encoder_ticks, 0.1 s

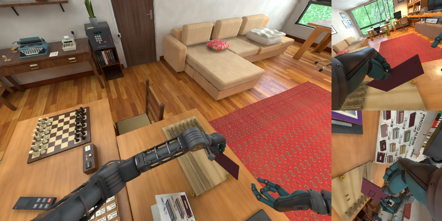R joints 68 77 -90 97 -33 64 -1, 475 -283 234, 56 68 -48, -82 53 -21, 22, tips 15 28 124, 23 65 125, 6 66 125, -10 40 66. L joints 41 8 -49 86 36 -56 24, 574 -124 218, -1 -37 -93, -84 51 -19, 0, tips 15 -40 124, 24 -53 126, 6 -54 125, -10 -42 56. Torso joints 454. Base. Camera 233 28 816, 62 24 -75, 36 -93 0
2821,2918,1028,3152,1670,2780,2032,22,15,28,124,23,65,125,6,66,125,-10,40,66,2509,2134,1487,3028,2453,1411,2320,0,15,-40,124,24,-53,126,6,-54,125,-10,-42,56,454,0,0,2048

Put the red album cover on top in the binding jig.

2816,2912,1028,3148,1675,2777,2028,22,15,28,124,23,65,125,6,66,125,-10,41,66,2510,2135,1488,3029,2454,1411,2320,0,17,-57,118,22,-43,122,5,-46,122,-10,-42,57,454,0,0,2048
